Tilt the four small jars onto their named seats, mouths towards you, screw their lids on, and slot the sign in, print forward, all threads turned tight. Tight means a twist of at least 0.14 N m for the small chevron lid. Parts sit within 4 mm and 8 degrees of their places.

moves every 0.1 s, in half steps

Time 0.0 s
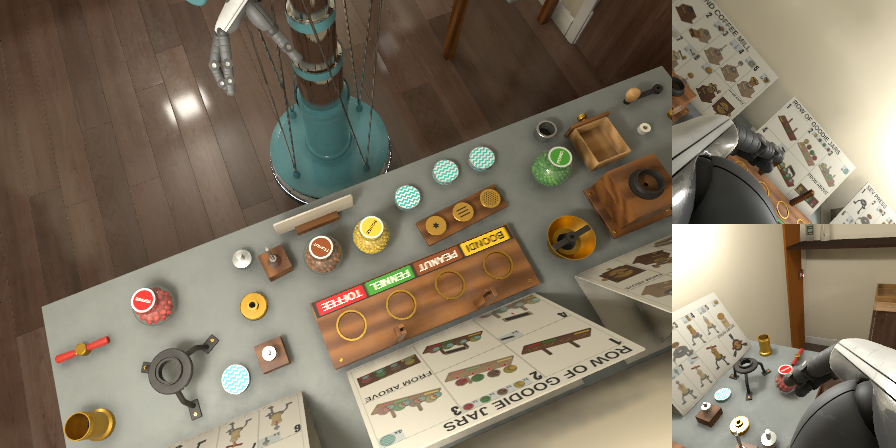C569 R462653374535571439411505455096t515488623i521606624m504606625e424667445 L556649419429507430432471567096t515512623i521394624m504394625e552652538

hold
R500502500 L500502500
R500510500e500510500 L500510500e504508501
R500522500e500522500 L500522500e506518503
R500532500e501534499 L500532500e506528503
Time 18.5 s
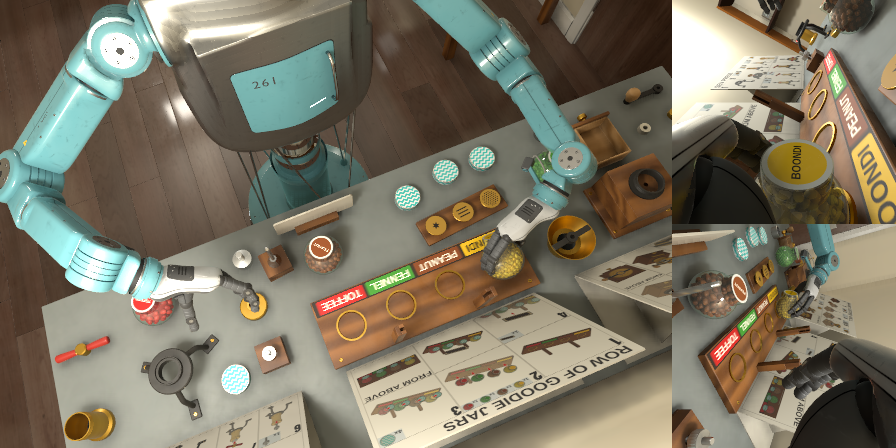C569 R437701286526585455594488532096t515492624i521602625m504603625e352680343 L570733319491588453578536552078t516499624i521406625m504407626e571698417

R410520492562528491500 L500494503t500503500i500497500m500496500
R406522491563532492500 L502482510t500503500
R406522491565532497500 L501466520500502497500
R405524492564532501500 L497442530498504493500
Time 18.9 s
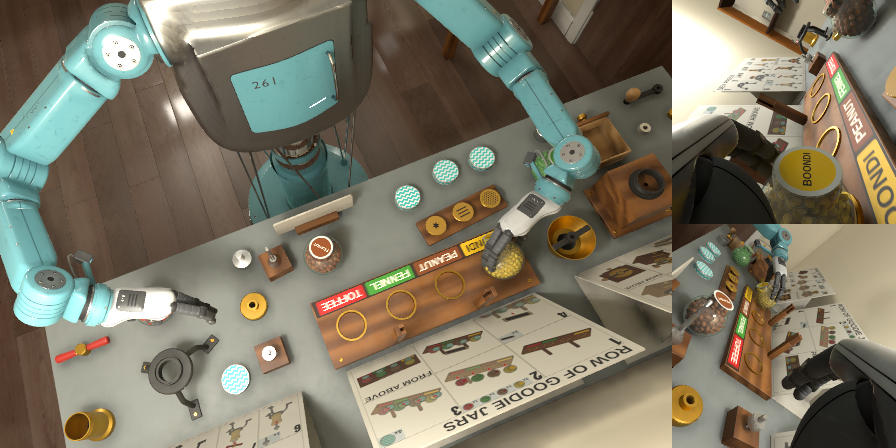C569 R418706286525597491597475502094t515493624i521601626m504601625e347676347 L571729321491588453578536551085t516503624i521403625m504403626e573697420

R406526494563532505500 L483420533493506483500
R408530495563532511500 L458408526488514468500
R408532495562530512500 L433406515482520454500
R415536496553526513500 L428416505482520451500
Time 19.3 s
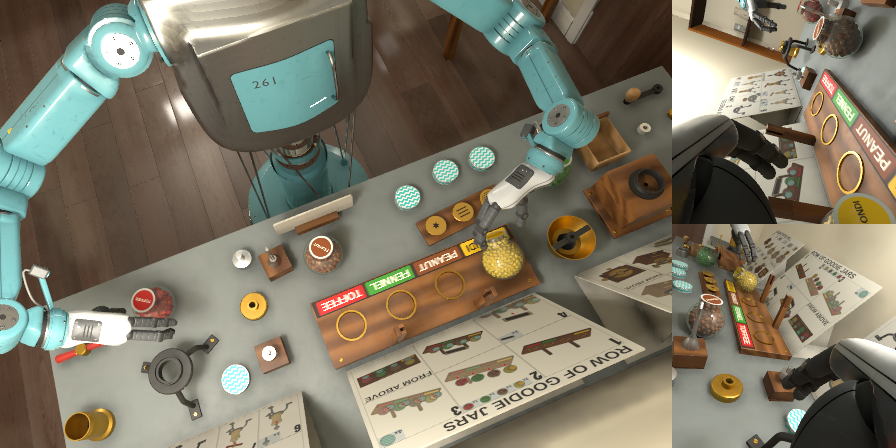C569 R398712286522593530595487470094t515493624i521601626m504601625e348674345 L563711326506584446588521542085t516503624i521403625m504403626e578691428

R428538502542520513500 L435430503488516457500
R457538509523510510500 L449448503493512469500
R485536514509504505500 L466464502495508482500
R499524510 L483482501
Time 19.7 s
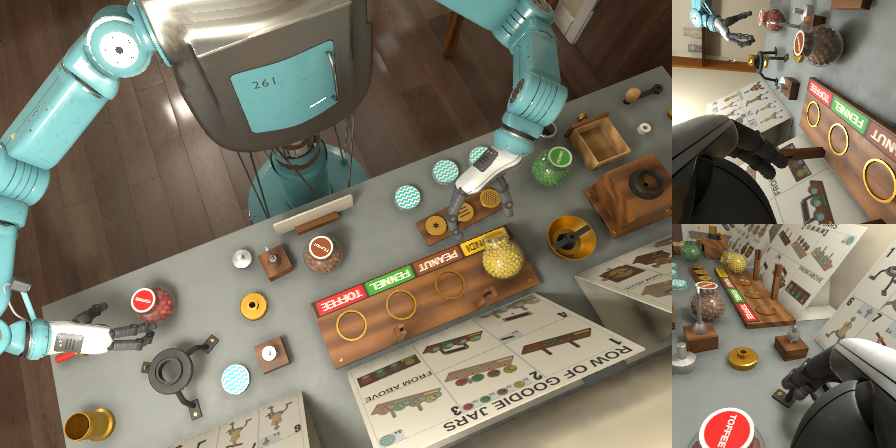C569 R388719288521586546592499460094t515493624i521601626m504601625e349676343 L553699326521577440594500533085t516503624i521403625m504403626e580687425

L494492500499502499500
hold
hold
R500500500
R500504503
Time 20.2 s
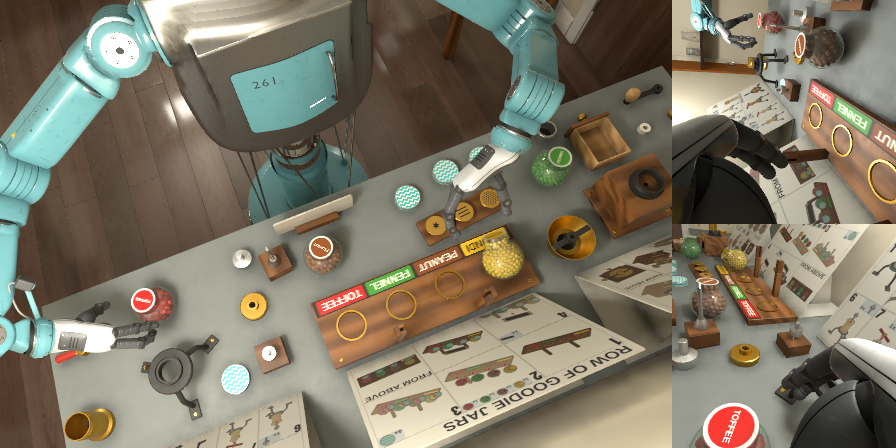C569 R388720289520587546592500460094t515493624i521601626m504601625e349676344 L552698326521576439595500532085t516503624i521403625m504403626e580687424

R502512507
R505522512
R507532517
R508542521
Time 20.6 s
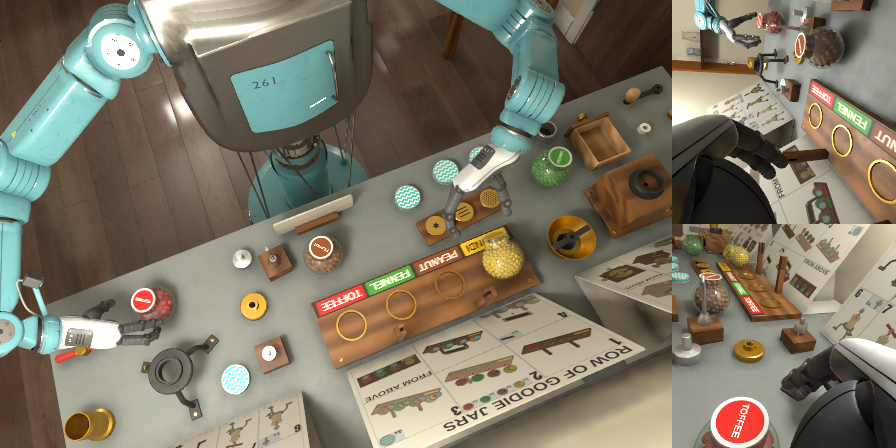C569 R389725291520587546592500460094t515493624i521601626m504601625e348677346 L552698326521576439595500532085t516503624i521403625m504403626e580687424

R511548523
R511546523
R510540522e494506513
R508532518e495502509
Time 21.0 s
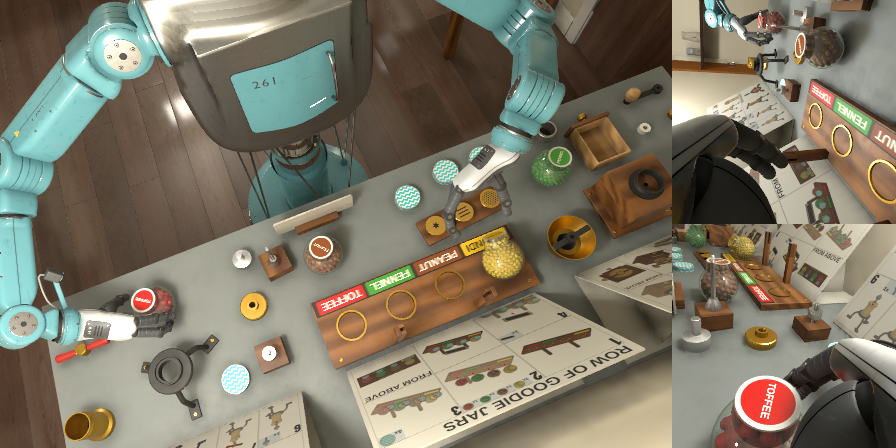C569 R391734296520587546592500460094t515493624i521601626m504601625e347679349 L552698326521576439595500532085t516503624i521403625m504403626e580687424

R505524512
R505514507
R502506504
hold
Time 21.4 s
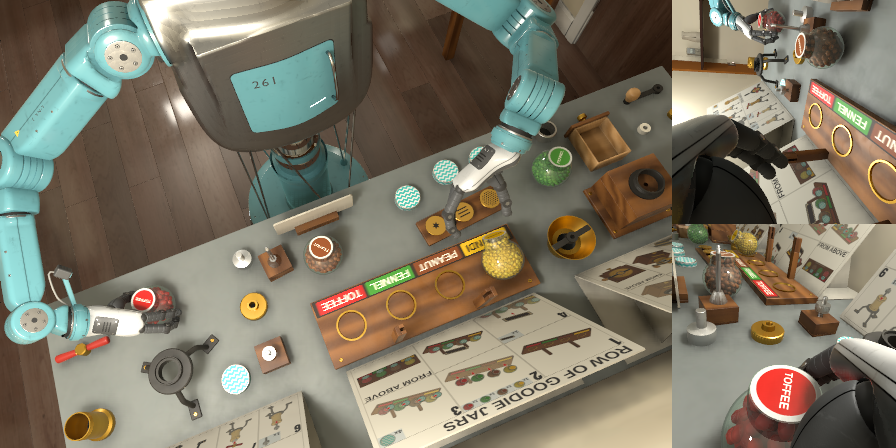C569 R392738298520587546592500460094t515493624i521601626m504601625e346680350 L552698326521576439595500532085t516503624i521403625m504403626e580687424

hold
hold
Rt500506500i500497500m500495500
hold
Rt500505500i500497499m500495500
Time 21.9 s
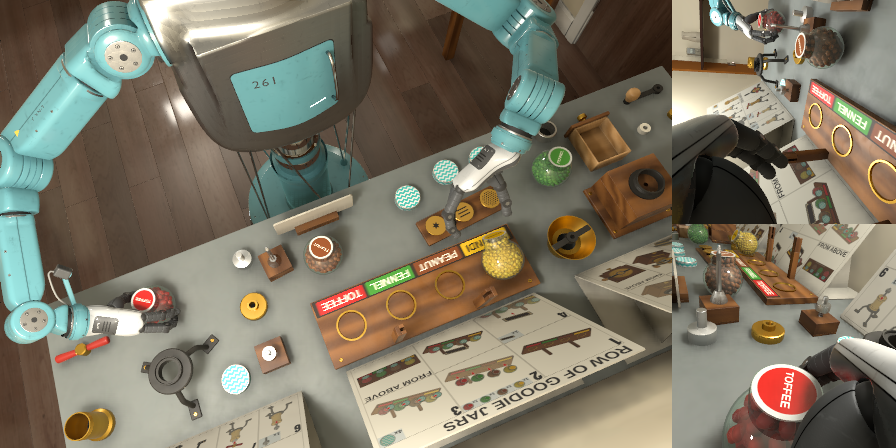C569 R391737298520587546592500460085t515498624i521598626m504597625e346680350 L552698326521576439595500532085t516503624i521403625m504403626e580687424

Rt500505500i500497499m500495500
Rt500506500i500496500m500495500
Rt500503500i500494500m500495500
Rt499500500i500494500m500501500
Rt500503500i500499500m500499500
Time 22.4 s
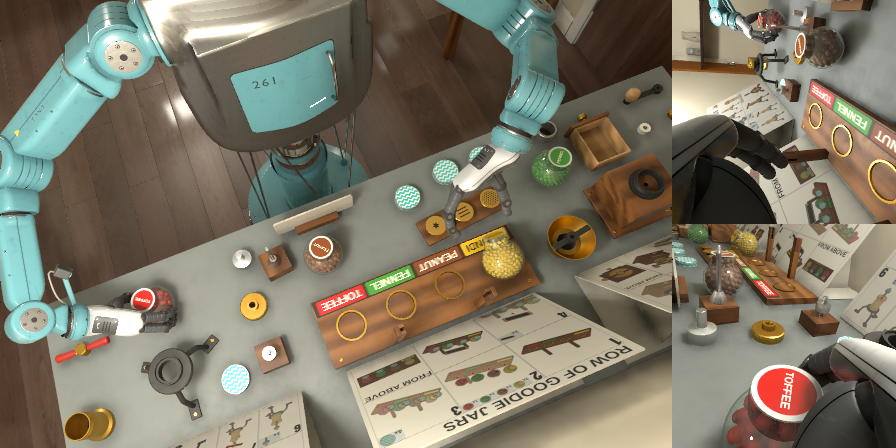C569 R391737298520587546592500460079t515499624i521593625m504594625e346680350 L552698326521576439595500532085t516503624i521403625m504403626e580687424

Rt500512501i500497501m500497500
Rt501520500i500491501m500494500
Rt501524500i500487501m500492500
R501500499
R504490498i499486501
